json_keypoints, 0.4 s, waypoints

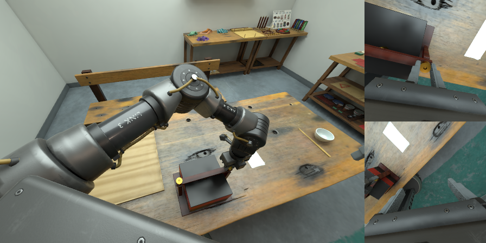R 433 -462 1209, 0 0 -100, 0 -100 0, 110. L 433 -116 953, 0 0 -100, 55 -84 0, 25. Base. Head 16 48. Camera 126 21 1549, 64 18 -74, 27 -96 0
{"right": {"points": [433.1, -461.6, 1328.9, 433.1, -396.5, 1208.9, 433.0, -526.5, 1208.9]}, "left": {"points": [432.5, -116.2, 1073.2, 445.2, -135.4, 953.3, 420.5, -97.6, 953.1]}, "base": [0.0, 0.0, 0.000], "head": [0.278, 0.837]}

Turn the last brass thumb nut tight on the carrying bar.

{"right": {"points": [432.9, -461.4, 1329.1, 432.9, -396.4, 1209.2, 432.9, -526.4, 1209.1]}, "left": {"points": [431.8, -116.0, 1073.1, 428.5, -125.5, 953.1, 434.9, -106.4, 953.1]}, "base": [0.0, 0.2, -0.002]}
